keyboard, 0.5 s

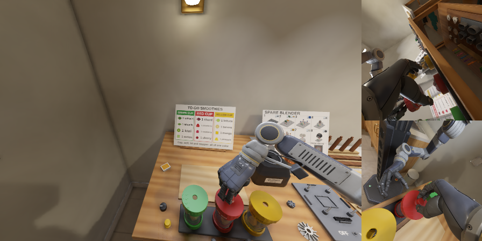R 168 421 223, 1 100 0, -88 0 -48, 14, tips 15 33 124, 23 61 125, 7 63 126, -10 43 57, -22 42 52. L 162 548 136, 8 18 98, -100 0 8, 90, tips 15 6 124, 21 -100 126, 4 -100 125, -12 -100 122, -28 -99 105. Base. Camera 614, 0 50 87, 100 0 0

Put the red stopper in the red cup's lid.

R> f21 x14 thumb -1 -6 4 index 1 2 2 middle 0 2 2 ring 0 1 -1 little 0 0 -1
